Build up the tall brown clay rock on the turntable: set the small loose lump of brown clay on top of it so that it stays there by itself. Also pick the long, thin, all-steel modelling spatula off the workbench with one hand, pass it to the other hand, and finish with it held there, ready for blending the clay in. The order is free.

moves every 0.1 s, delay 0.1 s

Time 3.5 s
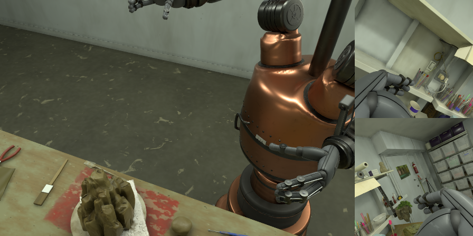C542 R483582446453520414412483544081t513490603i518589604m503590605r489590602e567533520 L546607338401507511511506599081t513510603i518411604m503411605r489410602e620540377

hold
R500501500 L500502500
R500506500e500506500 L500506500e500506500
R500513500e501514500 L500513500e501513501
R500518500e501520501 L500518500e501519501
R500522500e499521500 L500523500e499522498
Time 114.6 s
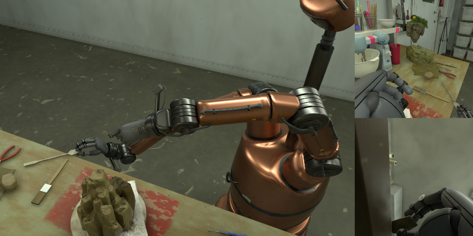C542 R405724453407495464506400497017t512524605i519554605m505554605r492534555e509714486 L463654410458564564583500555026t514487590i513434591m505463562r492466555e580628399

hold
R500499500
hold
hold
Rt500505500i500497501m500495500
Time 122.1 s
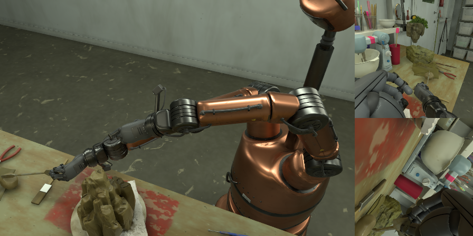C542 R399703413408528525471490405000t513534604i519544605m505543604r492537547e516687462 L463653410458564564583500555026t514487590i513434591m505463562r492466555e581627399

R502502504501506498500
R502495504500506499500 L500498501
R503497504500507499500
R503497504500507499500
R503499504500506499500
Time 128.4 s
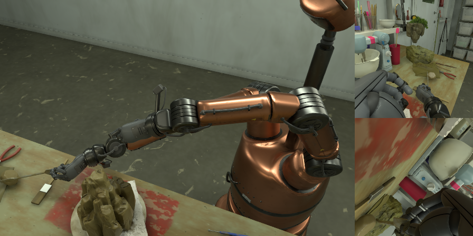C542 R398705415405521524476501403000t514533604i520543605m505544604r492537547e516688461 L463654410458564564583500555026t514487590i513434591m505463562r492466555e581628399

R501500500500501499500
R501499500e503501494 Le500500500
R501500499500497499500e502502498
R501504499499494499500e501499501
R500495498497493501500e500494503
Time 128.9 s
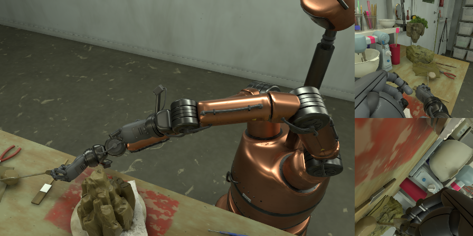C542 R399706414405523521479502402000t514533604i520543605m505544604r492537547e517688460 L463654410458564564583500555026t514487590i513434591m505463562r492466555e581628399

R501498498498492501500e499498503
R501497496497489502500
R501499496497486501500
R502503497504489501500
R504508498512494501500
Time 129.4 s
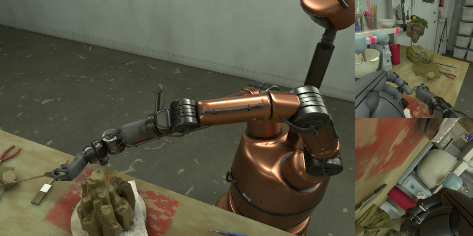C542 R399705412402521501498497400000t513534604i520543605m505544604r492537547e515690465 L463654410458564564583500555026t514487590i513434591m505463562r492466555e581627399

R506510497517497502500
R505510498518499502500
R504511499519499502500
R504511499518499502500
R504507499512499502500
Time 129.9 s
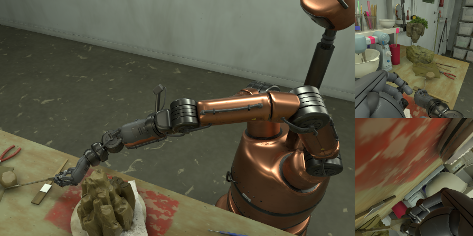C542 R401711411402517503502529404000t513534604i520543605m505544604r492537547e516690462 L463654410458564564583500555026t514487590i513434591m505463562r492466555e581627399

hold
R501499500501500500500
hold
hold
hold
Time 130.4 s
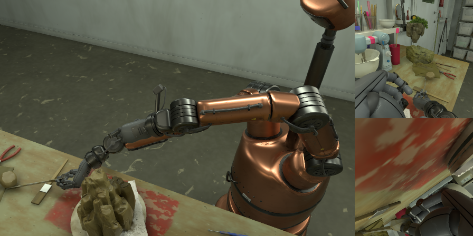C542 R402712411401516504502536407000t513534604i520543605m505544604r492537547e517690461 L463654410458564564583500555026t514487590i513434591m505463562r492466555e581627399

hold
hold
R500500499
hold
Rt505531482m499488494
hold
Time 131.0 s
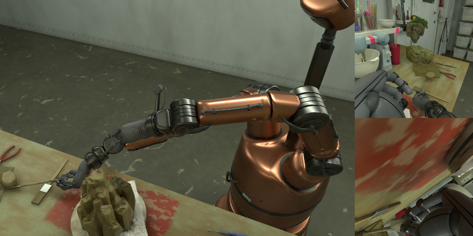C542 R402712411401516504502536407000t513534604i520543605m505544605r492537547e516691461 L463654410458564564583500555026t514487590i513434591m505463562r492466555e581627399

Rm499487493
R501499500501501500500i495484491m501485491
R501498501505502501500
R502497501508504502500m499487493
R502498501509505502500
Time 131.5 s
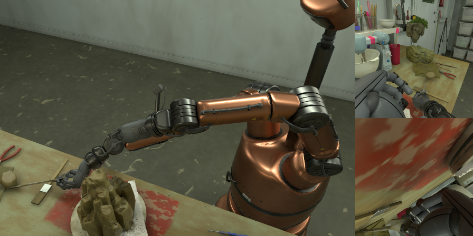C542 R402712411401514508499542409000t513534604i520543605m505544605r492537547e517690460 L463654410458564564583500555026t514487590i513434591m505463562r492466555e581627399

R501498502508505503500
R498499504505506505500
R496500506503507506500
R495501507502507507500
R496501507502507506500
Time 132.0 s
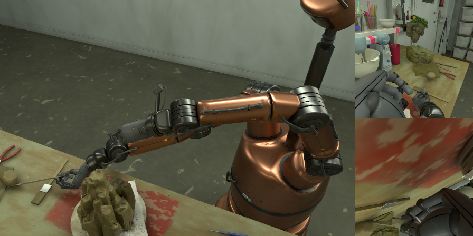C542 R401711414402504519485549414000t513534604i520543605m505544605r492537547e518693457 L463654410458564564583500555026t514487590i513434591m505463562r492466555e581627399

R498500506501505503500
R498499506500504501500
R499500507500504501500
R500500505500504500500
R501499502500502500500
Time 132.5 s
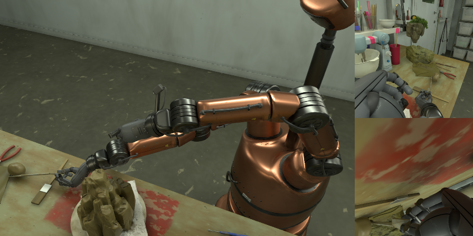C542 R400711417404501527477549416000t513534604i520543605m505544605r492537547e519694457 L463654410458564564583500555026t514487590i513434591m505463562r492466555e581627399

hold
hold
R500499500
hold
hold
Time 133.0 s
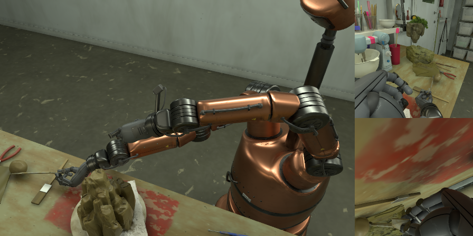C542 R400711417404501527477549416000t513534604i520543605m505544605r492537547e519694457 L463654410458564564583500555026t514487590i513434591m505463562r492466555e581627399

R502500500500502500500
R503500500500505499500
R504500500499506499500
R505500501499506500500i496485493
R505499500499506500500
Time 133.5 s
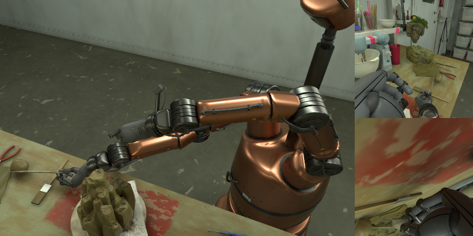C542 R401711418406502534471549418000t513534604i520543605m505544605r492537547e520695455 L463654410458564564583500555026t514487590i513434591m505463562r492466555e581627399

R505499500500506500500
hold
R502499500
Ri498485493m499488493
hold
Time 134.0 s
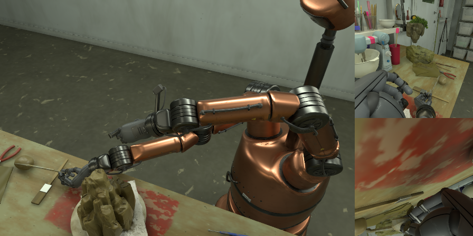C542 R403711418408502539467549419000t513534604i518544605m505543605r492537547e521695453 L463654410458564564583500555026t514487590i513434591m505463562r492466555e581627399

R500499500499500499500
R503498495496500497500
R506497491494499495500
R504498495494497493500
R500498504495496492500t504531482i497484492
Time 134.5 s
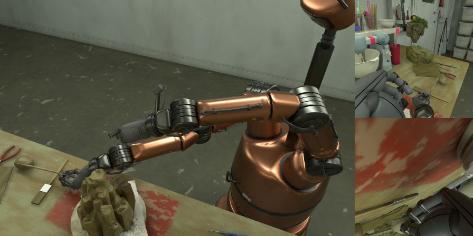C542 R404711415408511537471545415000t513534604i519544606m505543605r492537547e520693454 L463654410458564564583500555026t514487590i513434591m505463562r492466555e581627399

R497499509496495492500
R498500508498495493500
R498500508501500498500
R498500508503506503500i496483491m499488492
R499501507504508505500
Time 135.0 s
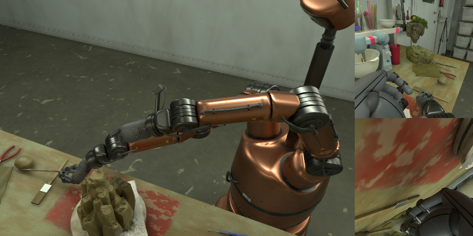C542 R403711419408518535476546414000t513534604i520544605m505543605r492537547e519691457 L463654410458564564583500555026t514487590i513434591m505463562r492466555e581627399

R500501507504508506500
R501501507505508506500i497485493m498489494
R501500506504508506500
R500500505
R500500503501502501500i496485492m496488494
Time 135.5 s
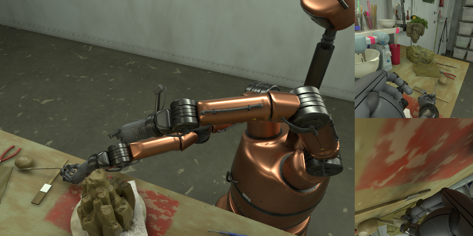C542 R403711423412507547461548421000t512534604i521542605m508545605r492537547e520694455 L463654410458564564583500555026t514487590i513434591m505463562r492466555e581627399

R501499501
hold
Ri498487494
hold
R501499501
